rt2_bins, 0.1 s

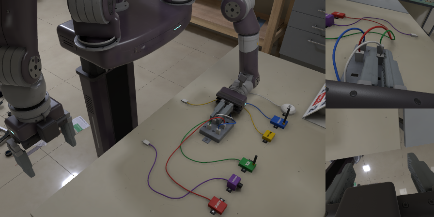R 239 -499 226, 0 0 -100, 0 -100 0, 94. L 370 4 38, 0 -99 -16, -100 0 1, 13. Base. Camera 678 -666 717, -47 58 -66, 78 63 0

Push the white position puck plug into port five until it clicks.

0 128 128 128 128 128 128 0 128 129 127 128 128 128 255 128 128 128
